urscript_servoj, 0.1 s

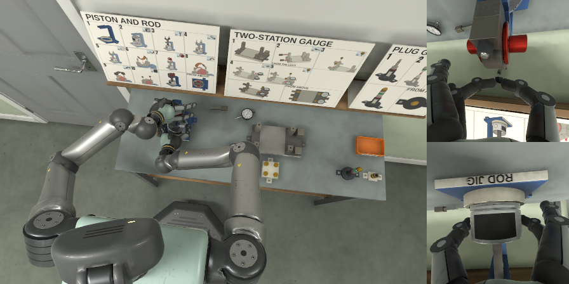R joints 64 5 -122 87 -5 -82 36, 562 59 56, 87 0 -50, 0 100 0, 77, tips 0 -52 145, 23 78 145, 0 43 145, -23 77 145. L joints 39 28 -45 115 -64 -67 16, 599 55 231, 71 -20 -67, 26 97 -2, 7, tips 0 14 129, 23 -84 142, 0 -10 131, -23 -84 142. Torso joints 849. Base. Camera 156 -157 1307, 27 3 -96, 12 -99 0
servoj([1.1152, 0.0795, -2.1207, 1.5254, -0.0811, -1.4296, 0.6266]) # right
rq_move(99) # right
set_thumb([0.000, -0.052, 0.145]) # right
set_index([0.023, 0.078, 0.145]) # right
set_middle([0.000, 0.043, 0.145]) # right
set_ring([-0.023, 0.077, 0.145]) # right
servoj([0.6743, 0.4926, -0.7837, 2.0146, -1.1217, -1.1699, 0.2730]) # left
rq_move(241) # left
set_thumb([0.000, 0.014, 0.129]) # left
set_index([0.023, -0.084, 0.142]) # left
set_middle([0.000, -0.010, 0.131]) # left
set_ring([-0.023, -0.084, 0.142]) # left
set_torso([0.849])
set_base([0.000, 0.000, 0.0000])

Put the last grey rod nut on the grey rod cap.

servoj([1.1159, 0.0803, -2.1202, 1.5282, -0.0811, -1.4316, 0.6264]) # right
rq_move(130) # right
set_thumb([0.000, -0.038, 0.144]) # right
set_middle([0.000, 0.023, 0.142]) # right
set_ring([-0.023, 0.078, 0.145]) # right
servoj([0.6760, 0.4979, -0.8000, 2.0172, -1.0969, -1.1797, 0.2568]) # left
rq_move(255) # left
set_thumb([0.000, 0.010, 0.127]) # left
set_index([0.023, -0.085, 0.142]) # left
set_middle([0.000, -0.004, 0.127]) # left
set_ring([-0.023, -0.085, 0.142]) # left
set_base([0.000, 0.000, -0.0005])
